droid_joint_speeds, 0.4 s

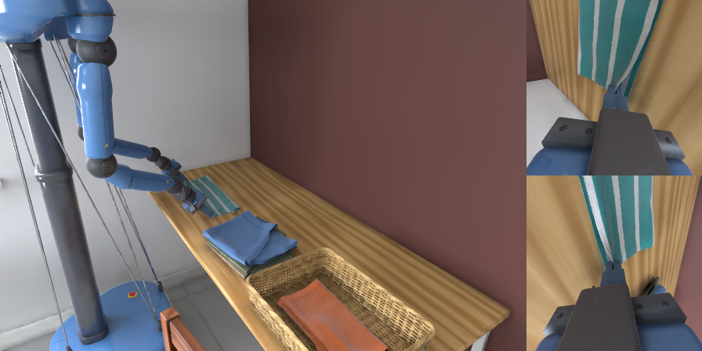R joints -19 -14 78 -28 -27 -50, 433 -146 22, 66 0 -75, 75 -1 66, 2. L joints 12 -12 77 19 -25 -117, 451 264 23, 66 0 -75, -75 0 -66, 2. Torso joints 840. Base. Camera -49 -1488 805, 45 80 -39, 87 -49 0

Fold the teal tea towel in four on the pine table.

[0.00, -0.01, 0.05, 0.04, -0.04, -0.05, 0.83, 0.00, -0.01, 0.04, -0.03, -0.03, 0.03, 0.84, 0.000, 0.000, 0.000, 0.000]
